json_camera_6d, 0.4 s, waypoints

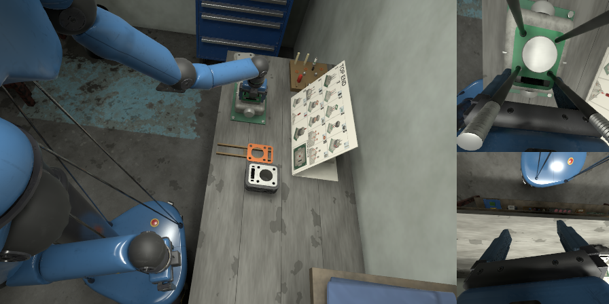R -163 316 793, 2 50 87, -14 -86 50, 94. L 102 -242 1270, -4 33 94, 99 13 0, 86. Base. Camera 1046, 8 -51 -86
{"right": {"position": [-0.163, 0.316, 0.793], "rotation": [-0.989, 0.136, -0.052, -0.144, -0.857, 0.495], "gripper": 0.094}, "left": {"position": [0.102, -0.242, 1.270], "rotation": [0.127, -0.936, 0.328, 0.991, 0.134, -0.001], "gripper": 0.086}, "base": [0.000, 0.000, 0.000]}

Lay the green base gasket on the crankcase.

{"right": {"position": [-0.162, 0.316, 0.793], "rotation": [-0.989, 0.136, -0.053, -0.144, -0.857, 0.495], "gripper": 0.094}, "left": {"position": [0.101, -0.241, 1.270], "rotation": [0.128, -0.935, 0.330, 0.990, 0.138, 0.006], "gripper": 0.094}, "base": [0.000, 0.000, 0.000]}
